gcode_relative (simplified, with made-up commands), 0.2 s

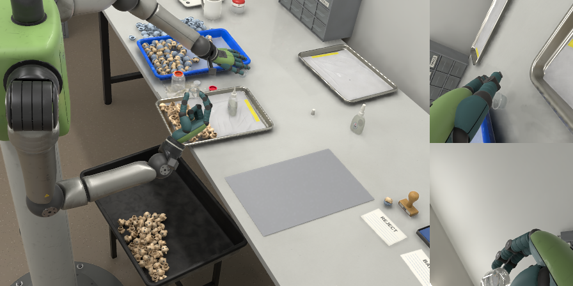R 460 2 315, 0 50 87, 100 2 -1, 24, tips 15 26 125, 24 65 125, 6 66 126, -10 43 56, -22 42 51. L 696 510 34, 8 38 -92, -99 -8 -12, 17, tips 55 -104 75, 27 -143 97, 4 -129 120, -18 -145 98, -40 -122 86. Camera 161 -1213 1233, 22 72 -65, 97 -22 8

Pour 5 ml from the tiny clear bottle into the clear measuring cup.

T1 G91 G1 X0.0 Y0.0 Z0.0 A0.0 B0.0 C0.0 S9.1
T2 G91 G1 X0.0 Y0.0 Z0.0 A0.0 B0.0 C0.0 S17.7
